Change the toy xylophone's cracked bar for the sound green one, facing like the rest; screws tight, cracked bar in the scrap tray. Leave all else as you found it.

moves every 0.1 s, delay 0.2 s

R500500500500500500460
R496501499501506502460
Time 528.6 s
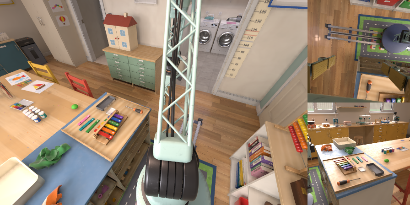C544 R534672445500600500455500411176e528482393

R489503499502514506460
R486505498503520509500
R485505498503520510460
R487504498503519510460
R487503499502517510460
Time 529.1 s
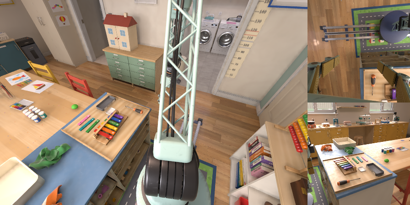C544 R528674444491599505434498425136e530482393

R488504499501517510460
R487504499501518511460
R486504499500519512464
R486503499500519512500
R484504499499521514500
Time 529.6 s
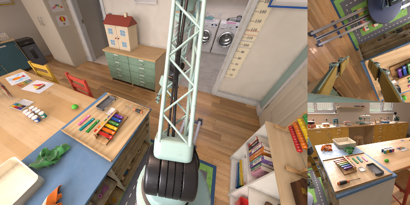C544 R522676443479597511415487449075e533483393

R481505497498525516500
R479507498497528519500
R477507498495529521500
R478507499494529523500
R477507497492528524500
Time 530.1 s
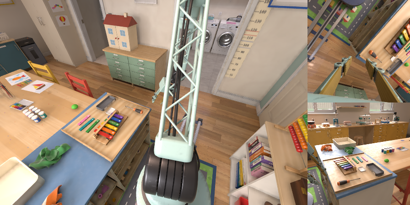C544 R510679442459588522409458498060e540489398

R477507498491526524500
R476507497489525525500
R476507497488525526500
R477507497487523527500
R477507497486522527500
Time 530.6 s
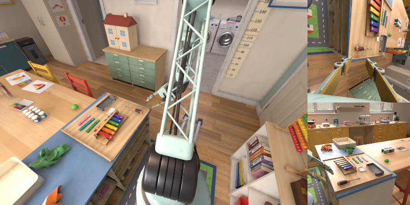C544 R499683441441574532440433544060e547500407

R477508497485520528500
R477508497484519529500
R481510498483518529500
R483512498482516529500
R486514498482514530500
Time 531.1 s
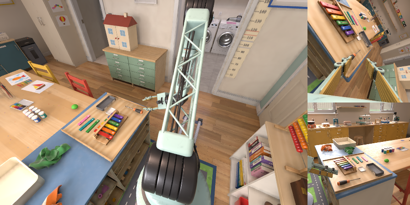C544 R486687440424550541504440580060e555528423

R489517498481512530500
R493519498480511531500
R496519499482509528500
R498515499487506521500
R499510499492503514500
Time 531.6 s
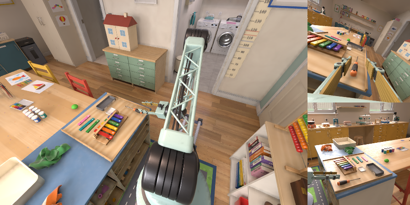C544 R480696439414524545543486589060e563563434

R500505500496502507500
R500503500498501503500
hold
hold
hold
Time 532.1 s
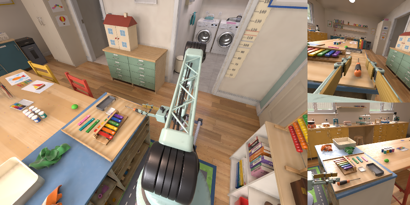C544 R480699439413516546547500588060e565574435

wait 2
R493512505501500503488
R485525511503500505500
R483530513503500506500
R486525509503501505500
R491520507
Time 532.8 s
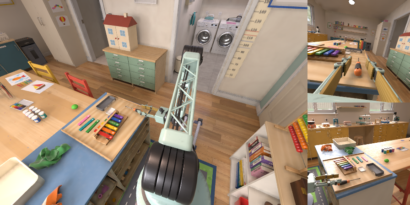C544 R476706442412511546546500589055e560587439

R494515504500502500500
R498508501
hold
hold
hold
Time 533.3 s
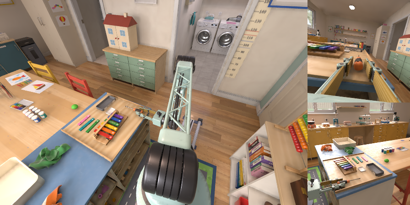C544 R472715444412506546546500589048e556597440

hold
R500500500500500500460
R500500500500500500460
R500500500500500500460
R500500500500500500460
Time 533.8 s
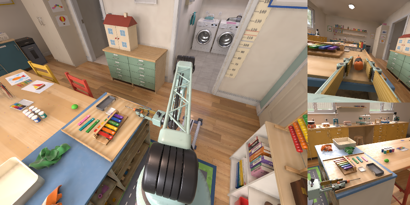C544 R472714444412507547547500588045e555596440

R500500501500500500467
hold
hold
hold
R499486500497500496500
R498472501494500491500
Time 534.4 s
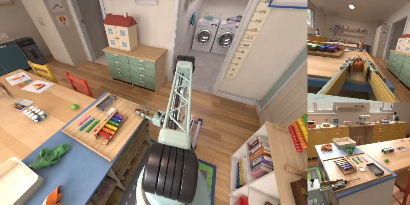C544 R472714445412507547547500588032e555596441

R496465501492500489500
R496466502493499490500
R495467502493499490500
R495467503493499490500
R494469503493499490500
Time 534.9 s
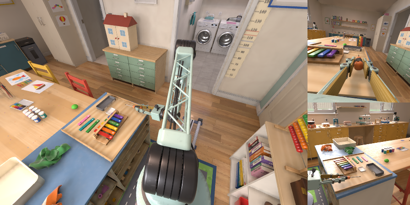C544 R471701445415523547548502587032e550568438

R494469503494500491500
R493469504494500491500
R492470503493500490500
R491471503493501490500
R489473502493501489500
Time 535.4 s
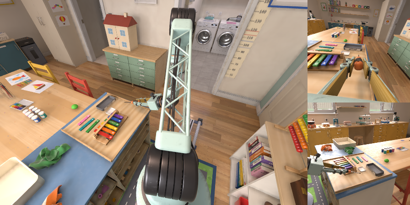C544 R467683447421546542549505587032e534523424

R487473501493501488500
R483475498492501487500
R480476496491501486500
R475478493491502485500
R472480491491502484500
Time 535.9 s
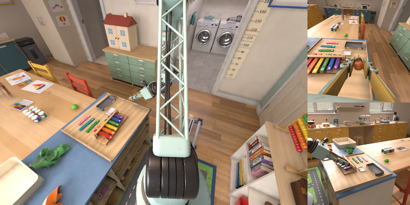C544 R460669447434566534551507585032e514492404

R473485491491502485500
R475488492492502487500
R478490494493501489500
R482493496495500491500
R487495497497500494500
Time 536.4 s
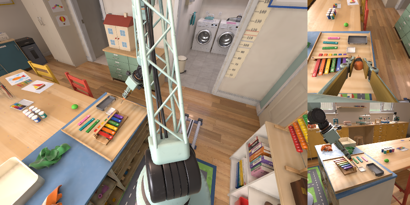C544 R448661443453585525556507582032e495477386

R489496497497501495500
R489496497497501495500
R488496497497501495500
R489497498497501495500
R489497498497501495500
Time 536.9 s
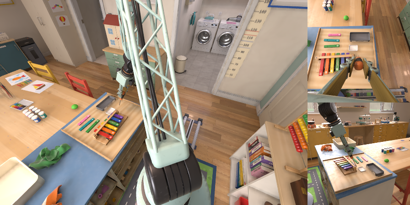C544 R441658441465592518558506581032e485473378

R489497498497501495500
R488498497497501495500
R489497498497501495500
R489498497497500495500
R489498497497501495500
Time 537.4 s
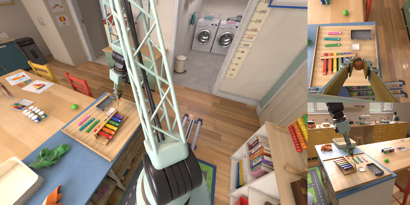C544 R434656439474596513560505580032e478472375

R486499498497501493500
R482500498496501491500
R481501498495501490500
R482503499495502491500
R485505501496502492500
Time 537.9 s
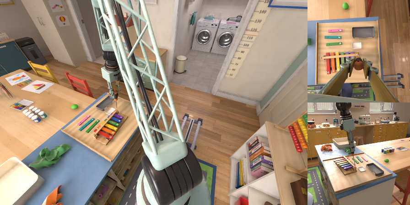C544 R426656438488599506561503579032e466475373

R490505503498501495500
R495504502499500497500
hold
hold
R500500500
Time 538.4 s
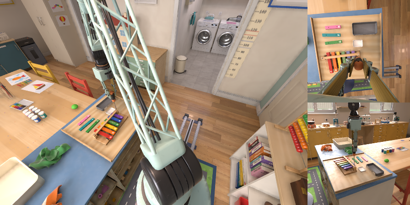C544 R420658439500600500563500578032e459481376

hold
hold
hold
R498502500
R496504500
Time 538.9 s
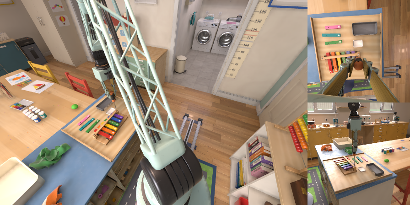C544 R420658439500600500563500578032e459481376

R497504500
R499503499
R500504499
R500505500500498500500
R500504500500484500500
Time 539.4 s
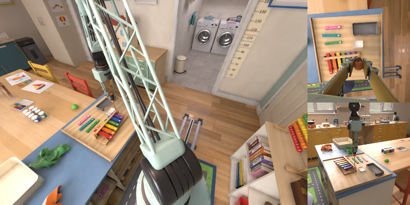C544 R419660439500600501563500578032e457482377

R500502499500468500500
R500502499500461500500
R500502499500461500500
R500502499500460500500
R500502499500461500500
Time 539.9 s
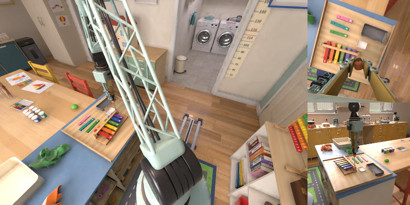C544 R419660438500600500514500599032e457482377

R500502499500461500500
R500502499500460499500
R500502499500460500500
R500502499500461500500
R501502500500461500500
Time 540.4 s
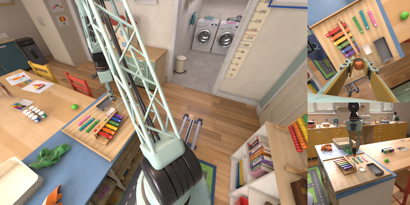C544 R419660438500600501448499586032e457482377

R501502500500461499500
R501502500500461499500
R501502500500460500500
R501502500500460500500
R501502500500460500500
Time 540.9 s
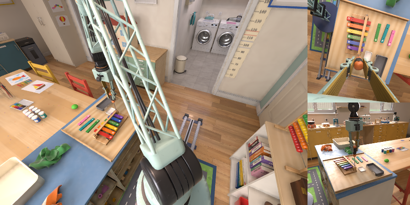C544 R420660437499600500402499520032e458482377

R500502501500461499500
R501502500500461500500
R501502500500461500500
R501502500500461500500
R500502501500460500500
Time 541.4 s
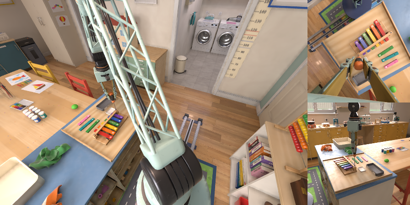C544 R420660437500600500411500454032e458482377

R501502501500461500500
R501502501500461500500
R500502501501461500500
R500502501501460500500
R500502501500460500500
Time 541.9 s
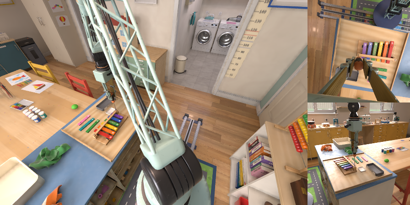C544 R420660438500600500473500404032e458482377

R500502502500461500500
R500502502500461500500
R500502501501460500500
R500502501501460500500
R499502501501463500500
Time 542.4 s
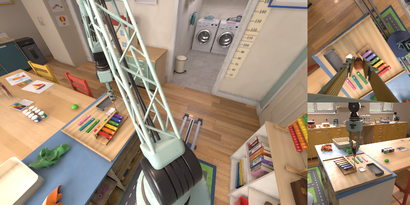C544 R420660438500600500547500412032e458482377

R499502501500468500500
R499502501501475500500
R500502500501483501500
R500502500501490501500
hold
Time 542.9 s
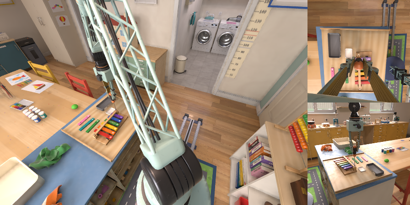C544 R420660439500600500585500448032e458482377

R499502501500499500500
hold
R500502500
hold
R500499500
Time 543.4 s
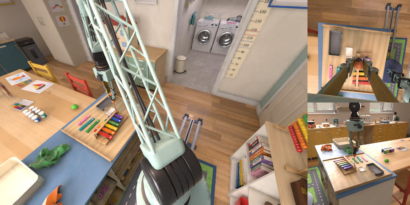C544 R420660439500600500587500451032e458482377

R500497501
R500496500
R500496500501505500500
R500498499500520500500
R501499499500534500500
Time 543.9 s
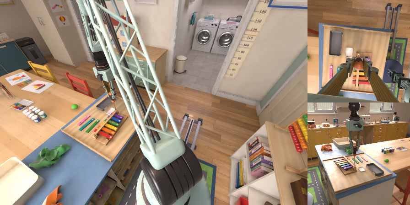C544 R420659439500600500586500449032e458481376

R501500500500538500500
R500499499500538500500
R500500499500539500500
R500500498500539500500
R500500499500538500500
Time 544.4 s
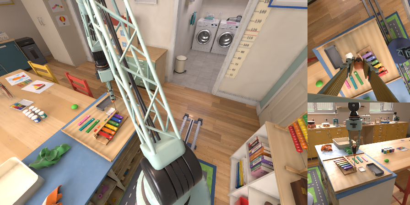C544 R420659438500600500532500405032e458481376

R500499499499538500500
R500500499499539500500
R499500499500539500500
R499500499500539500500
R499499499500539500500
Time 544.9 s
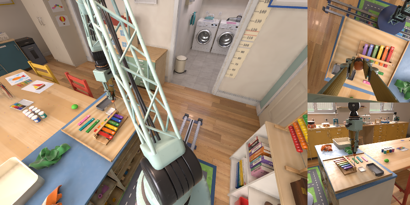C544 R420659437500600500459500409032e458481376

R499500500500539500500
R499500500500539500500
R499500500500539500500
R499500499500539500500
R498500499500539500500
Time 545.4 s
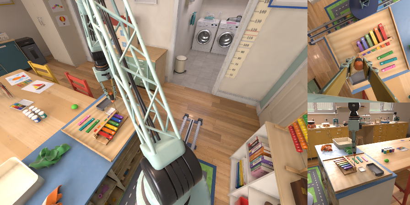C544 R420659437500600500408500461032e458481376

R498500500500539500500
R499499501500539500500
R499499501500539500500
R499500501500539500500
R499500501500539500500
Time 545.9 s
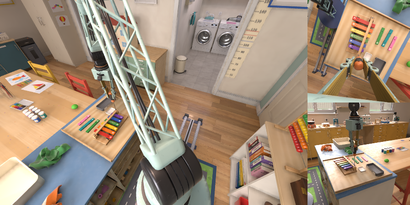C544 R419658437500600500406500534032e458481376

R499500501501539500500
R500500500501538500500
R500500500500539500500
R500500501500539500500
R500500502500539500500
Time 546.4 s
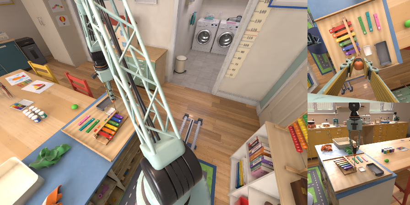C544 R419659438500600500448500585032e457481376

R500500501500539500500
R500499501500539500500
R500499501500540500500
R501500501500537500500
R501500501500530500500
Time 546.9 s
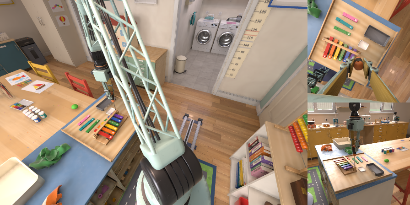C544 R419659438500600500521500598032e457481376

R500500501501522500500
R500500500501514500500
R500500500500508500500
hold
hold
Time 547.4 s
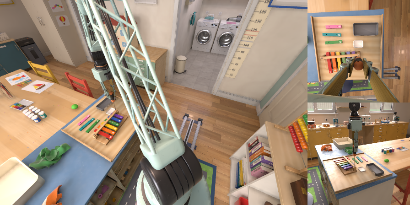C544 R419659439500600500562500578032e458481376

R500500500500500500500
hold
R501500499
R501501499
R501503499
R501505500
R500505500500491500500
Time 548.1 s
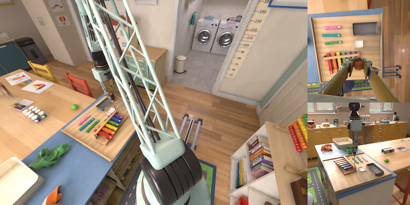C544 R419659439500600500563500578032e458482377

R499503499500474500500
R499502499500463500500
R500502498500460500500
R500502499499460501500
R500502498499460500500
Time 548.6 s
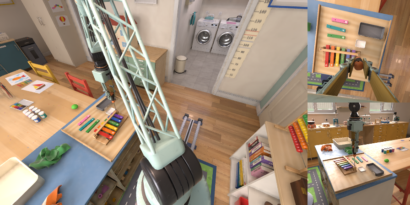C544 R419660438501600500527499596032e457482377

R500502499499461500500
R500502498500461500500
R500502498499460500500
R500502499499460500500
R500502499499460499500
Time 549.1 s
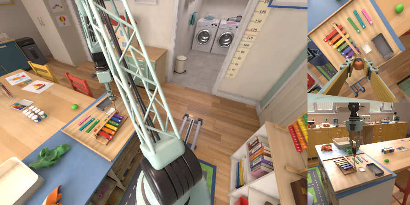C544 R419660438500600501454499589032e457482376

R501502499499461500500
R501502499499461500500
R501502499499460500500
R501502499500460499500
R501502499500461499500
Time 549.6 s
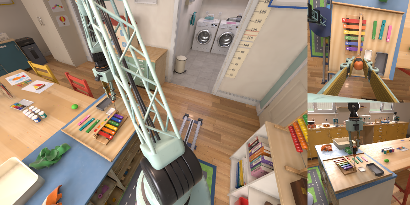C544 R419660437499600500406499533032e458481376

R501502500500460499500
R501502500499460499500
R501502500500460499500
R502502500500461500500
R502502500500461500500
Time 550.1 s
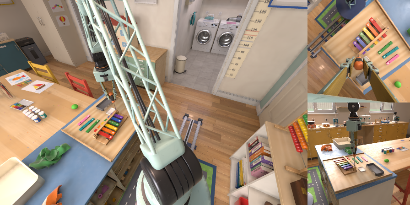C544 R420660437500600500409500460032e458481376

R501502501500460499500
R500502501500460499500
R500502501500461499500
R501502501500461500500
R501502501500460500500
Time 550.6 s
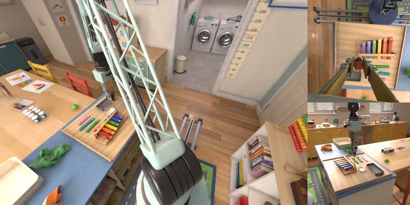C544 R420660437500600500461500408032e458481377

R501502501500460500500
R500502501500461500500
R500502501500461500500
R499502501500460500500
R499502501500460500500
